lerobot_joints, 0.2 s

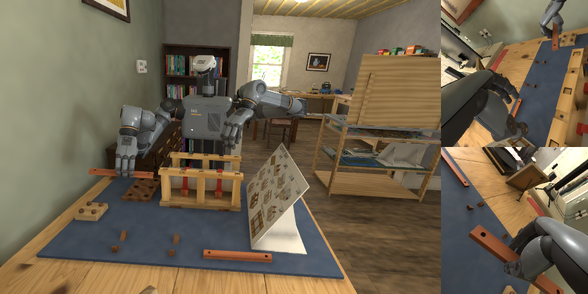R joints 36 27 -9 110 28 -102 9, 615 -222 933, 0 -12 -99, 96 29 -3, 18, tips 17 28 124, 25 62 125, 6 62 125, -14 61 121. L joints 72 84 -46 123 95 -68 25, 539 159 1055, 0 0 -100, -81 59 0, 47, tips 17 -14 123, 26 -78 125, 6 -79 125, -15 -79 121. Torso joints 539. Base. Camera 1332 159 1322, -94 -5 -34, -7 100 5
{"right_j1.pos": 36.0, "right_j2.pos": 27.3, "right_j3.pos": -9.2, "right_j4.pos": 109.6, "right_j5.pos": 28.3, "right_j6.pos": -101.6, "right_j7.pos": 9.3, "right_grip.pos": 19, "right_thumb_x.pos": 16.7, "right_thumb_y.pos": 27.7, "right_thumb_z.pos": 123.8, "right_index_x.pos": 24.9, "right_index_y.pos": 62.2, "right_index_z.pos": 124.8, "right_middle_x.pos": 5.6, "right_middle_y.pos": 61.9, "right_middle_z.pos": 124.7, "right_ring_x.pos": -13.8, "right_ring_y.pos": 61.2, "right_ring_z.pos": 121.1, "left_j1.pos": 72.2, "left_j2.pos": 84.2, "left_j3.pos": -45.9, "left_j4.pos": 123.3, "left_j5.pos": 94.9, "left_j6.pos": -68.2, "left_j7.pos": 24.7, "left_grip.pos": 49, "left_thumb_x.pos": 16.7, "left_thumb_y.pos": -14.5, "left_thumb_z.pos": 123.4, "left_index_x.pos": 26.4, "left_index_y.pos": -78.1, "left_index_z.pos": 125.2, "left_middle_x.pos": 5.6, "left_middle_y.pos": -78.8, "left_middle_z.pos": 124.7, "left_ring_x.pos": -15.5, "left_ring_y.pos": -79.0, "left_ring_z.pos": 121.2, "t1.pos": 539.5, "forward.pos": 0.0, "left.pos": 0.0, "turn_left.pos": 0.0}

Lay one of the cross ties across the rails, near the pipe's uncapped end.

{"right_j1.pos": 36.7, "right_j2.pos": 27.8, "right_j3.pos": -7.0, "right_j4.pos": 110.6, "right_j5.pos": 38.4, "right_j6.pos": -103.1, "right_j7.pos": -1.2, "right_grip.pos": 3, "right_thumb_x.pos": 20.6, "right_thumb_y.pos": 60.7, "right_thumb_z.pos": 111.0, "right_index_x.pos": 23.8, "right_index_y.pos": 43.7, "right_index_z.pos": 117.9, "right_middle_x.pos": 5.6, "right_middle_y.pos": 51.9, "right_middle_z.pos": 120.6, "right_ring_x.pos": -13.8, "right_ring_y.pos": 56.1, "right_ring_z.pos": 119.5, "left_j1.pos": 72.2, "left_j2.pos": 84.2, "left_j3.pos": -45.9, "left_j4.pos": 123.4, "left_j5.pos": 94.9, "left_j6.pos": -68.2, "left_j7.pos": 24.7, "left_grip.pos": 49, "left_thumb_x.pos": 16.8, "left_thumb_y.pos": -14.5, "left_thumb_z.pos": 123.5, "left_index_x.pos": 26.5, "left_index_y.pos": -77.9, "left_index_z.pos": 125.1, "left_middle_x.pos": 5.6, "left_middle_y.pos": -78.8, "left_middle_z.pos": 124.6, "left_ring_x.pos": -15.7, "left_ring_y.pos": -79.1, "left_ring_z.pos": 121.2, "t1.pos": 539.5, "forward.pos": 0.0, "left.pos": 0.0, "turn_left.pos": 0.0}
